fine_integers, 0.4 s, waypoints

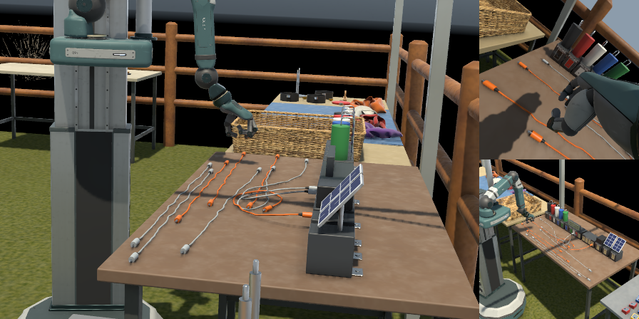R 72 498 88, -14 4 -99, 25 97 0, 11, tips 17 28 106, 17 66 108, 7 43 74. Base. Camera 2312 207 498, -97 13 -21, 12 99 4
7193,49823,8796,-3781,-29783,-280,1084,1746,2847,10646,1734,6554,10813,663,4310,7356,0,0,0

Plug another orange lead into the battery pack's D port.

7185,49844,8783,-3773,-29777,-275,1075,1700,2861,10648,1728,6603,10733,662,4360,7339,-8540,0,1
